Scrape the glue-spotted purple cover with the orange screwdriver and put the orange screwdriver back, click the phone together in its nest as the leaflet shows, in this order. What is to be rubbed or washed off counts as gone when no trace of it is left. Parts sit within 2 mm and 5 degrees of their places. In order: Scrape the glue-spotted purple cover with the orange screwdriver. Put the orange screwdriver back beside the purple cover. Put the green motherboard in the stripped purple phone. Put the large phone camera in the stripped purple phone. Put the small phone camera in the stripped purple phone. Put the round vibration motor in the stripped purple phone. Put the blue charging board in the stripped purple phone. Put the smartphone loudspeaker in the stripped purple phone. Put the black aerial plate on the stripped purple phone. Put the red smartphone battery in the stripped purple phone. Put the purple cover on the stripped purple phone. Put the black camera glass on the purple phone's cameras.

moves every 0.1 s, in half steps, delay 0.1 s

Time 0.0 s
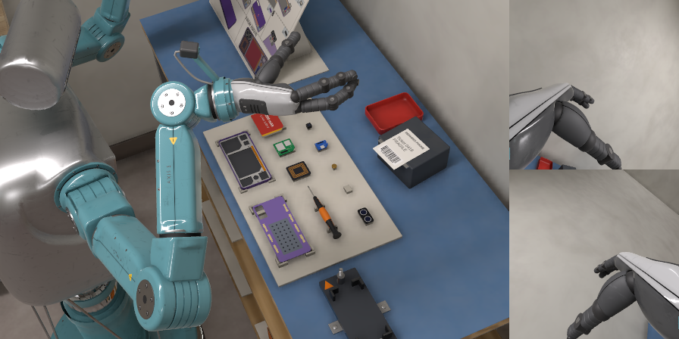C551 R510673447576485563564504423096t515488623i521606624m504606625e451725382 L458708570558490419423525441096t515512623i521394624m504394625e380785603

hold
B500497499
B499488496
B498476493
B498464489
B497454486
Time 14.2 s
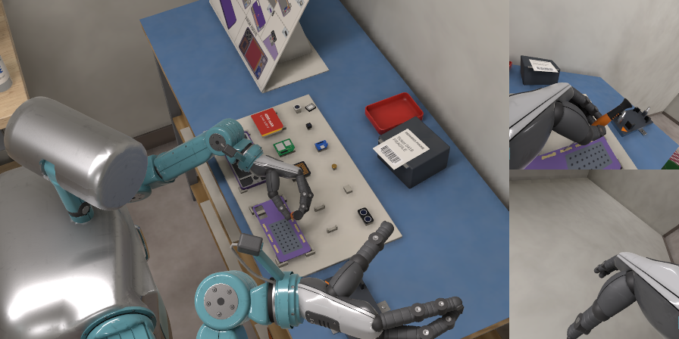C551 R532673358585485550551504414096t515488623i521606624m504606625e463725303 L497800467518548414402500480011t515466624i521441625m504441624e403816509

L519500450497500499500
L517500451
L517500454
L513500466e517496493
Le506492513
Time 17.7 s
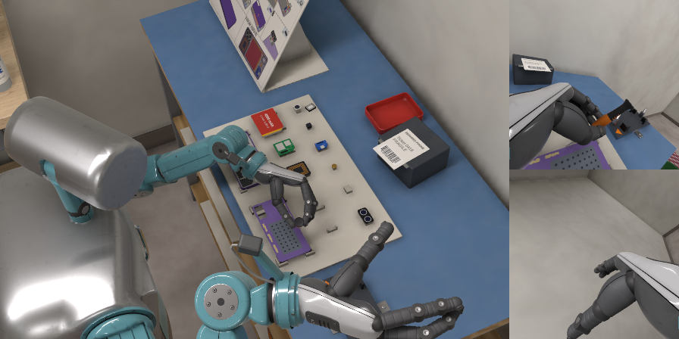C551 R532673358585485550551504414096t515488623i521606624m504606625e463725303 L497800467518547414402500479011t514466624i522442625m504440626e400814514

L481500547t503483495m501507497
L482500544
L486496536
L491490526
L495486513
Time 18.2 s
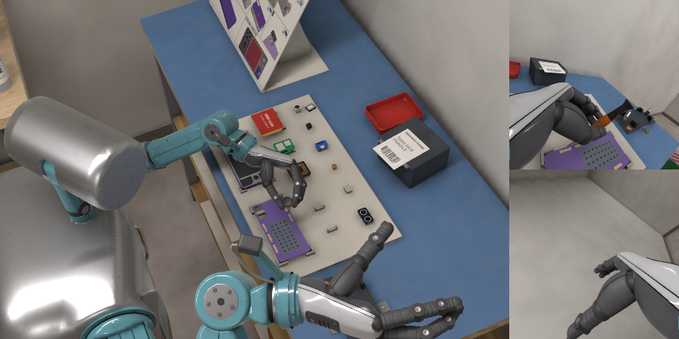C551 R532673358585485550551504414096t515488623i521606624m504606625e463725303 L493800478518547413402500479011t514467624i522443625m504440625e395812519

L497484509
L498488504
hold
L500498500
Lt504482494i498512495
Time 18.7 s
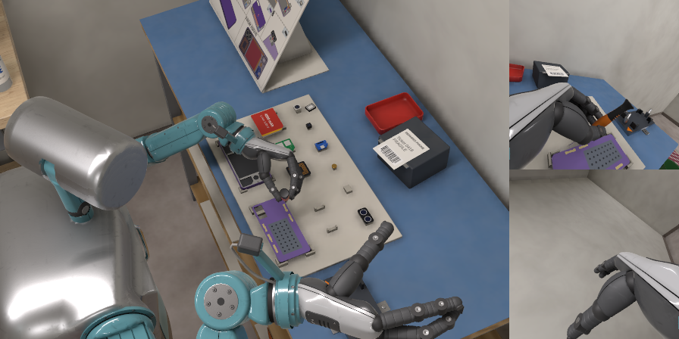C551 R532673358585485550551504414096t515488623i521606624m504606625e463725303 L492797480518547413402500480011t514467624i522443625m504440625e395810521

hold
L497504499
L494508499
L492512496
L494514492
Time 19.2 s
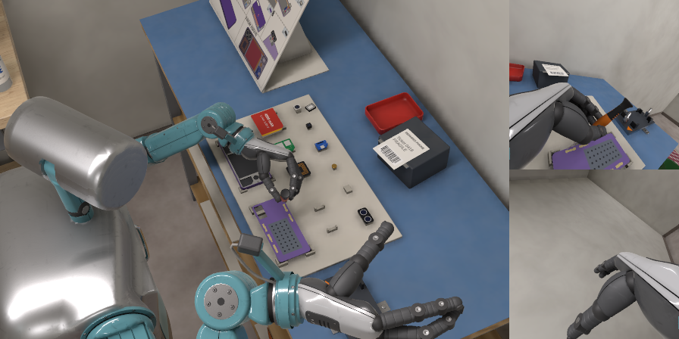C551 R532673358585485550551504414096t515488623i521606624m504606625e463725303 L491798480518547413402500480011t515467624i521442625m504441625e394811521

L500514483
L508508473
L514504464
L516502457e524512471
L516502457
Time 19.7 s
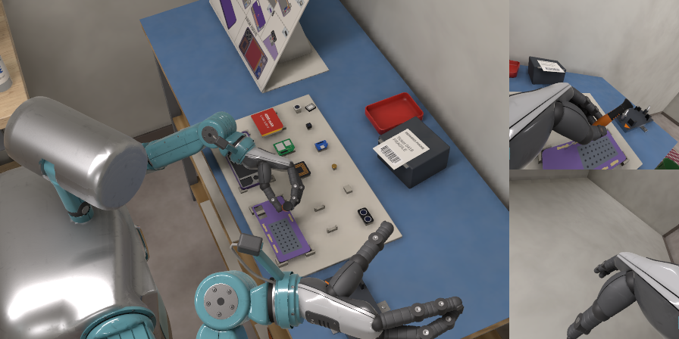C551 R532673358585485550551504414096t515488623i521606624m504606625e463725303 L493800473518547413402500480011t516467624i521442625m504441625e397813516

L514500461
L508500477
L500500500
L492500523
L484500540
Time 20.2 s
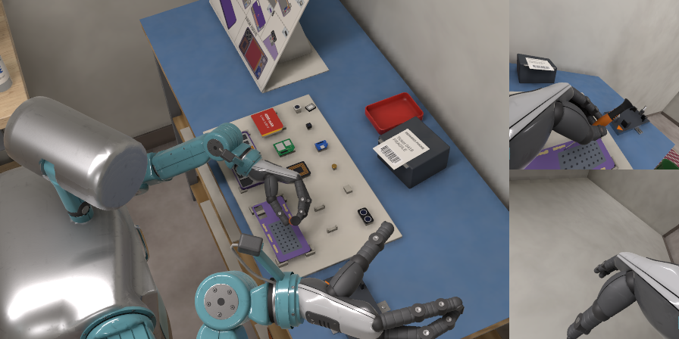C551 R532673358585485550551504414096t515488623i521606624m504606625e463725303 L495800468518547414402500480011t516467624i521442625m504441625e398814514

L482500544
L484502543
L488498535
L492492523
L495486513
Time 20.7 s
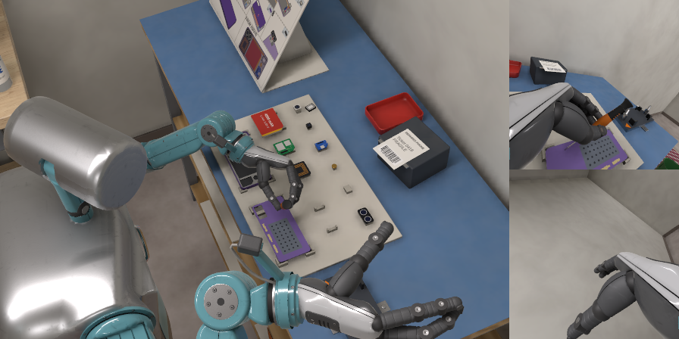C551 R532673358585485550551504414096t515488623i521606624m504606625e463725303 L491800478518547414402500479011t516467624i521442625m504441625e393811520

L497484507
L499486503
hold
hold
hold
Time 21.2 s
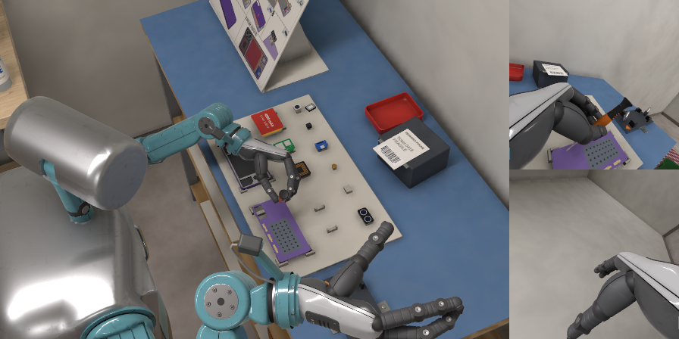C551 R532673358585485550551504414096t515488623i521606624m504606625e463725303 L490797479518547413402500480011t516467624i521442625m504441625e394811521

L489500488t501481494m500505498
L477500474
L465502461
L459504451
L465508456
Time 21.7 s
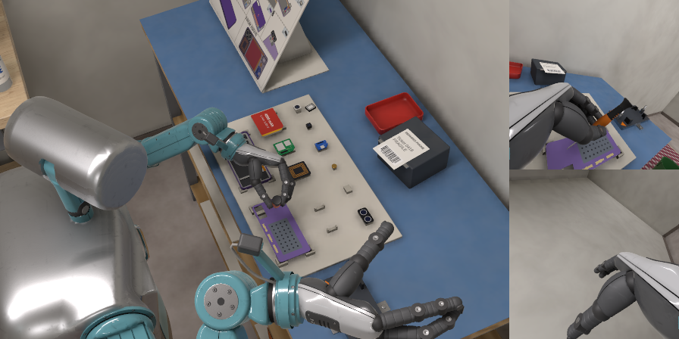C551 R532673358585485550551504414096t515488623i521606624m504606625e463725303 L485797473518547414402500479011t515467625i521442625m504441625e389813518

L477512467
L493514476
L505514475
L512508468
L518502459
